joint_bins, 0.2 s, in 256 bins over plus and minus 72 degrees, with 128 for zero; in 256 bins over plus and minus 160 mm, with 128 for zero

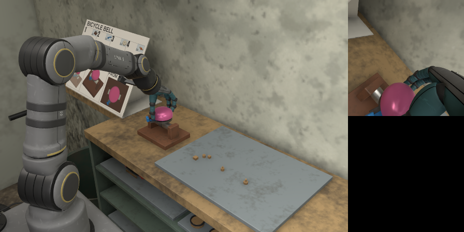R joints -29 8 -10 110 -16 28 28, 502 146 90, -1 1 -100, 100 7 -1, 63, tips 12 1 105, 19 78 105, 3 77 105. Torso joints 478. Base. Camera -153 -652 634, 58 66 -48, 74 -67 -3

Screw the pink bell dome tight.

151 129 144 127 170 126 61 215 128 126 128 128 131 128 128 131 128 128 128 128 128
